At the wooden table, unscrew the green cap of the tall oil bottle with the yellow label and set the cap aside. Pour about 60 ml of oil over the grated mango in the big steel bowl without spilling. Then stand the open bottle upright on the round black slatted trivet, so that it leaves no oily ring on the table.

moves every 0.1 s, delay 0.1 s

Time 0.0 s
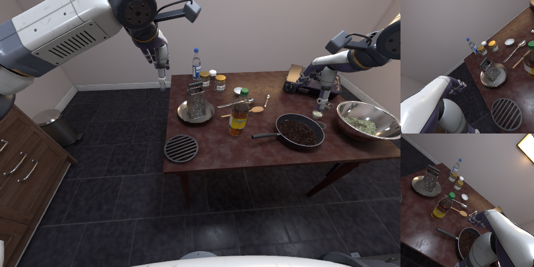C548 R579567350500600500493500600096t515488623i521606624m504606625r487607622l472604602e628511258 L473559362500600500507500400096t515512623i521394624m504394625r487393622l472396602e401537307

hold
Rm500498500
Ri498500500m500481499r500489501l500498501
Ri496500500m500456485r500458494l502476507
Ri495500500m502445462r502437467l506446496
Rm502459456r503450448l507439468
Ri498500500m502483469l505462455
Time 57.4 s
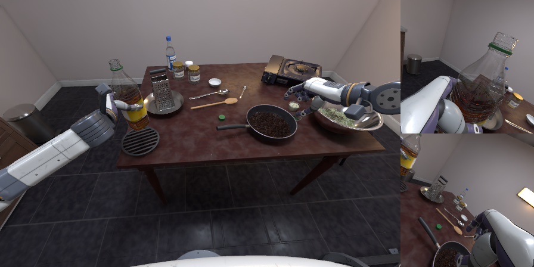C548 R578583358477591535449458575033t515514624i515579625m506544574r490540566l479539560e639550251 L435591373547549573580510441067t517495625i521413625m503413626r487414622l473414610e373587267

hold
hold
hold
hold
hold
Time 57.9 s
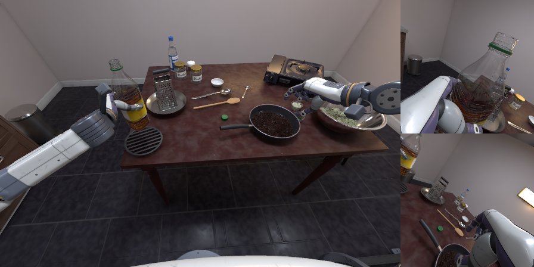C548 R577583358476591535449458575033t515514624i515579625m506544574r490540566l479539560e639550251 L435591373547550573580510441067t517495625i521413625m503413626r487414622l473414610e373587267

L498503498
L499510498499500500500
L498522498499500499500
L497530498499500499500
L495539498498500499500e502511490
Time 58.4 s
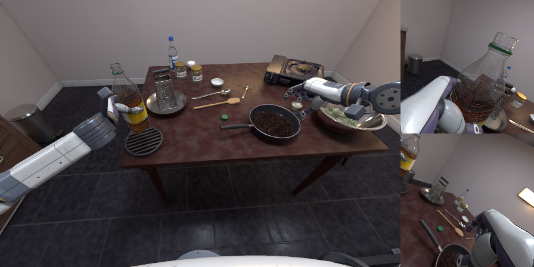C548 R578583358477591535449458575033t515514624i515579625m506544574r490540566l479539560e639550251 L434598373548550573580509441067t517495625i521413625m503413626r487414622l473414610e374590265

L495539498498499499500e502510491
L496535498498499499500e502509492
L498525498e503508494
L499516498e502506496
L499511498e501504498
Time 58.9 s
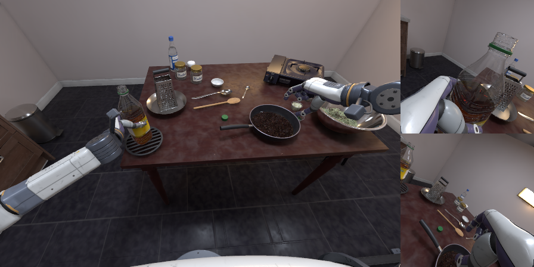C548 R578583358477591535449458575033t515514624i515579625m506544574r490540566l479539560e640550251 L433614372548551571581506441067t516495625i521413625m503413626r487414622l473414610e375594262

L500505499e501502499
L500502499e501501500
hold
hold
L500500499
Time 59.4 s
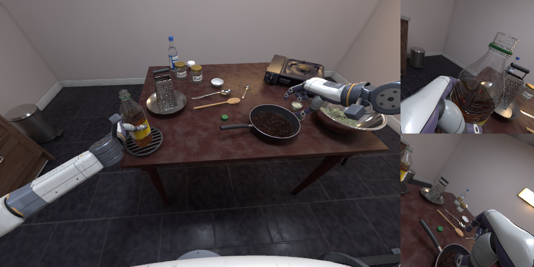C548 R578583358477591535449458575033t515514624i515579625m506544574r490540566l479539560e640550251 L433618372548551572581506441067t516495625i521413625m503413626r487414622l473414610e376596261

L500502499
L500504499
L500506499
L500498499
hold
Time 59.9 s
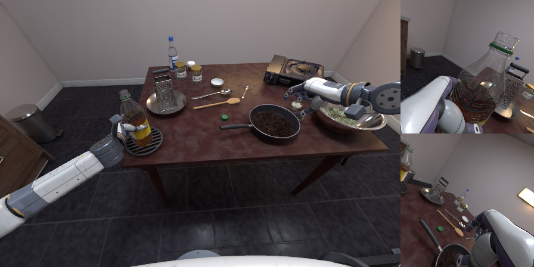C548 R577583358477591535449458575033t515514624i515579625m506544574r490540566l479539560e639551251 L433618373548551572581507441067t518495625i522413625m504413626r487414622l473414610e376596261

hold
hold
hold
hold
L501500500t502460492i499520498m501514498r500504500
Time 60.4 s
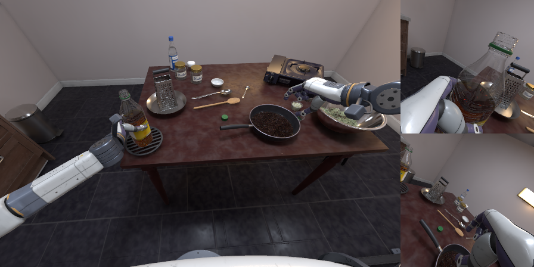C548 R578583358477591535449458575033t515514624i515579625m506544574r490540566l479539560e640550251 L433618372548551572581506442067t517495625i521413625m503413626r487414622l473414610e376596261

Lt500493500i500503500m500503500r500501500l500499500
Lt500502500i500498500m500498500r500498500l500498500
L500500500t501503500i500496500m500497500r500496500l500496499
Lt501507499i500493500m500493500r500492500l500493497
Lt500517497i500485499m500481499r500481499l500488495
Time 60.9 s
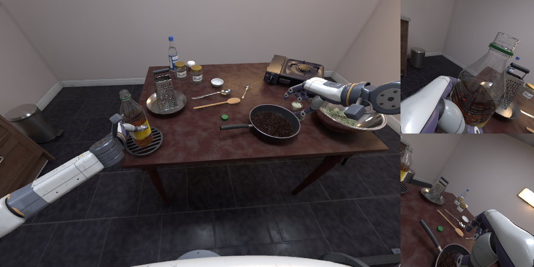C548 R578583358477591535449458575033t515514624i515579625m506544574r490540566l479539560e640550251 L433618372548551572581506442075t516499624i521409625m503410626r487411622l473413610e376596261

Lt499517497i501486498m500484499r501484500l499486494
Lt498509499i501488497m500491499r501491499
Lt499500501i501495498
Lt499496501i500496498l499496498
Lt500497501i500499499l500498499
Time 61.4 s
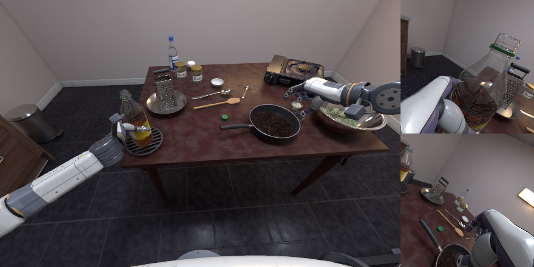C548 R578583358477591535449458575033t515514624i515579625m506544574r490540566l479539560e640550251 L433618372548551571581506441096t515515622i522390622m503393625r488393621l472397603e376596261

Li500501500
L500500500t500497501i500501500
L499499498i500501500
L498498495t500498501
L495497492t500499500
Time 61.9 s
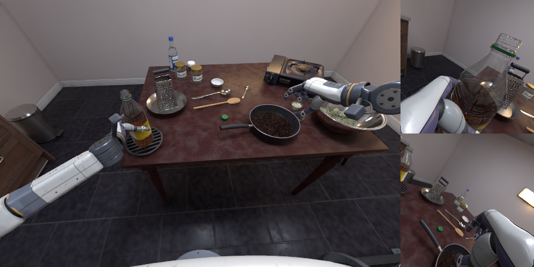C548 R578583358477591535449458575033t515514624i515579625m506544574r490540566l479539560e640550251 L433618372548551571581506441096t515512623i521394624m503393625r488393621l472396602e375596261

L492495489t499500500
L489493485
L485492479i500497499
L480488473t500501500i500497499
L476485468i500498499
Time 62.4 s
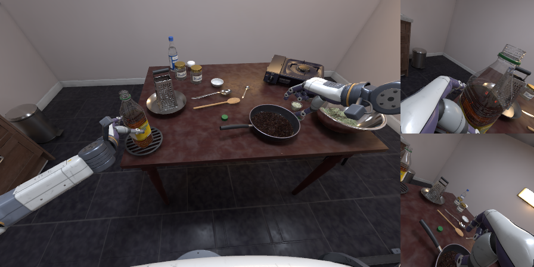C548 R578583358476591535449458575033t515514624i515579625m506544574r490540566l479539560e639550251 L427615364548551572581506442096t515512623i521396625m503393625r488393621l472396602e368589252

L475482466e476457468
L478484469
L483487477
L490492486
hold
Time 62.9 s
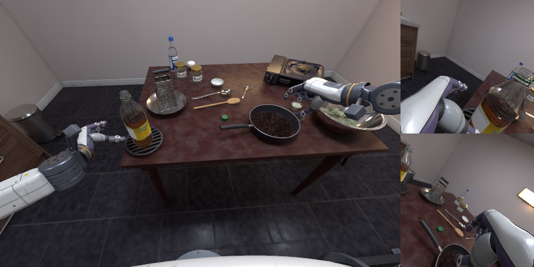C548 R578583358476591535449458575033t515514624i515579625m506544574r490540566l479539560e640550251 L417607350548551572581506442096t515513623i521399626m503393625r488393621l472396602e360571240

hold
L500501500
hold
hold
hold
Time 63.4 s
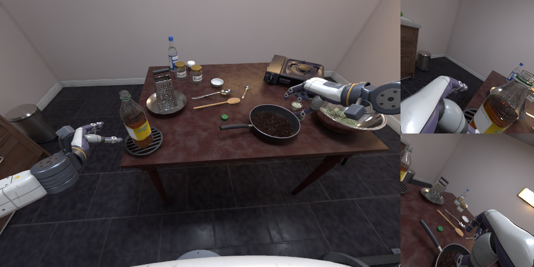C548 R578583358477591535449458575033t515514624i515579625m506544574r490540566l479539560e640550251 L416607349548551572581506442096t515513623i521399626m503393625r488393621l472396602e360570239

hold
hold
hold
hold
hold
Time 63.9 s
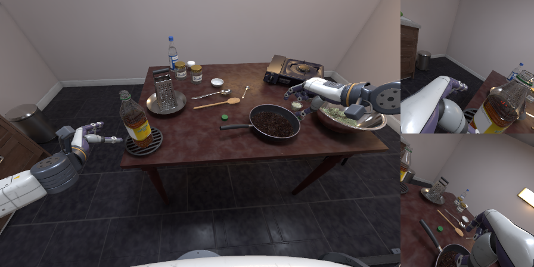C548 R578583358477591535449458575033t515514624i515579625m506544574r490540566l479539560e640550251 L416607349548551571581506442096t515513623i521399626m503393625r488393621l472396602e360570239

hold
hold
hold
hold
hold
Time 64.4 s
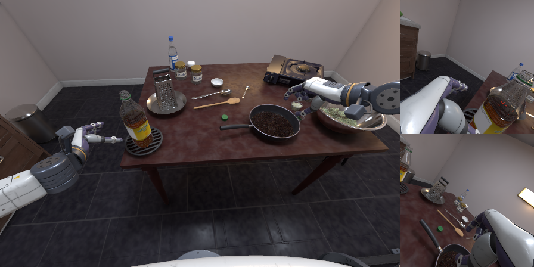C548 R578583358477591535449458575033t515514624i515579625m506544574r490540566l479539560e640550251 L416607349548551571581506442096t515513623i521399626m503393625r488393621l472396602e360570239

hold
hold
hold
hold
hold
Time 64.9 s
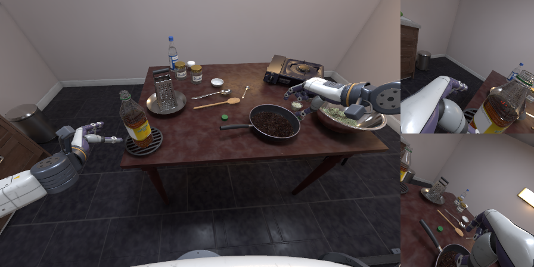C548 R578583358477591535449458575033t515514624i515579625m506544574r490540566l479539560e640550251 L416607349548551571581506442096t515513623i521399626m503393625r488393621l472396602e360570239

done
